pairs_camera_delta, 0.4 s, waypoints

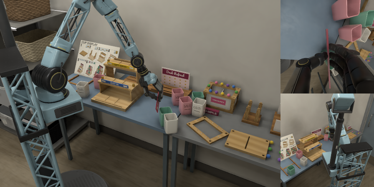R 107 22 1633, 45 80 39, 87 -30 -39, 0, tips 0 -9 174, 30 10 178, 0 13 178, -30 16 177. Base. Camera 1020, -3 -85 -52

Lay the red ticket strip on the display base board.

position x=-8 y=-9 z=+7 rotation rx=+4.1 ry=-1.6 rz=+16.9 thumb thumb_x=+0 thumb_y=+18 thumb_z=-9 index index_x=+0 index_y=-13 index_z=-6 middle middle_x=+0 middle_y=-14 middle_z=-6 ring ring_x=+0 ring_y=-13 ring_z=-6 | base forward=+0 left=+0 turn_left=+0.0
